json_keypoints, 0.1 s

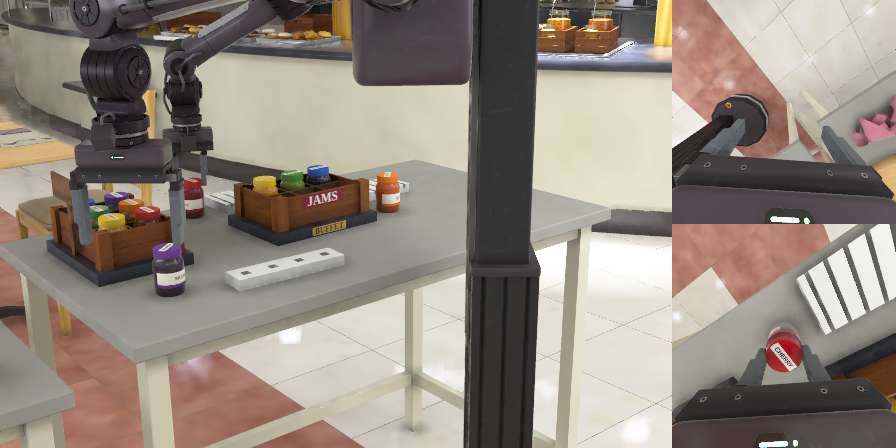R 551 -474 86, 0 0 -100, -96 -27 0, 49. L 401 422 244, 0 0 -100, 100 -2 0, 110. Base. Camera 45 1484 586, 8 -95 -29, -100 -8 -2
{"right": {"points": [550.6, -474.0, 206.0, 583.9, -464.3, 86.0, 517.7, -483.0, 85.9]}, "left": {"points": [401.2, 422.1, 363.9, 466.0, 420.8, 243.8, 336.0, 423.2, 244.0]}, "base": [0.0, 0.0, 0.000]}

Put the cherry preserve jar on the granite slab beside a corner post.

{"right": {"points": [550.6, -473.6, 223.8, 578.6, -465.3, 103.9, 523.2, -480.9, 103.7]}, "left": {"points": [401.0, 422.2, 364.0, 465.9, 420.7, 243.9, 335.9, 423.2, 244.1]}}
